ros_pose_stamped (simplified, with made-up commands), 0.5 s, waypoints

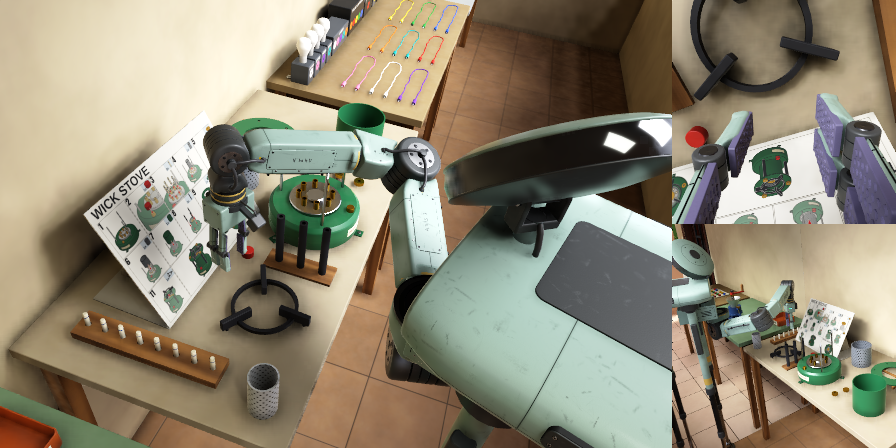R 651 9 173, -1 0 -100, 3 100 0, 44. Base. Camera 93 538 959, 39 -63 -67, -80 -60 10
pose: {position: {x: 0.6513, y: 0.0090, z: 0.1730}, orientation: {x: -0.017, y: -1.000, z: 0.000, w: 0.004}}
gripper: {position: 0.0436}
base: {forward: 0.0000, left: 0.0000, turn_left: 0.000}

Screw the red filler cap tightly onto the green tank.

pose: {position: {x: 0.7123, y: -0.0833, z: 0.1047}, orientation: {x: -0.024, y: -1.000, z: 0.001, w: -0.001}}
base: {forward: -0.0001, left: -0.0001, turn_left: 0.000}
